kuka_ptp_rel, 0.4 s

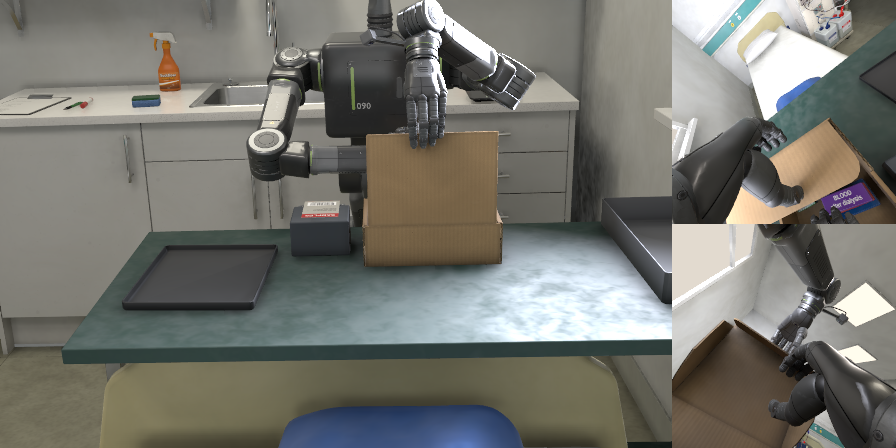R joints 67 7 -92 99 -48 -85 92, 541 102 181, 95 13 -27, 27 4 96, 44, tips 15 17 124, 21 76 125, 4 77 125, -13 77 121, -27 80 109. L joints 95 14 -56 66 50 -99 42, 634 101 260, -7 0 -100, -100 -6 7, 69, tips 15 -4 124, 21 -88 125, 4 -89 125, -13 -89 122, -27 -90 109. Torso joints 257. Base. Camera 2259 136 628, -94 -11 -32, -11 99 -4

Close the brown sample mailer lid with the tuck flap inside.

R: PTP_REL {A1 -0.79, A2 2.57, A3 -0.19, A4 4.63, A5 -0.27, A6 -1.47, A7 -1.60}
R: GRIP(44.8)
L: PTP_REL {A1 -0.33, A2 -0.07, A3 0.35, A4 -0.23, A5 0.95, A6 -1.03, A7 0.02}
L: GRIP(56.2)
L: SET_thumb({thumb_x 0.2, thumb_y -4.4, thumb_z 0.8})
L: SET_index({index_x 0.1, index_y 5.4, index_z -0.1})
L: SET_middle({middle_x 0.0, middle_y 8.2, middle_z 0.0})
L: SET_ring({ring_x 0.0, ring_y 8.2, ring_z 0.0})
L: SET_little({little_x -0.1, little_y 5.2, little_z 0.4})
